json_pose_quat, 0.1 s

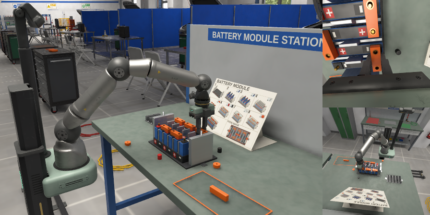R 564 -310 120, 0 0 -100, 100 -1 0, 21. Base. Camera -237 -1271 634, 50 81 -31, 85 -53 -2
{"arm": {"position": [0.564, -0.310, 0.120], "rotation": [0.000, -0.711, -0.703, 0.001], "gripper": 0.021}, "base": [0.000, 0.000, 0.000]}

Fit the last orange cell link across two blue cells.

{"arm": {"position": [0.564, -0.310, 0.115], "gripper": 0.000}}
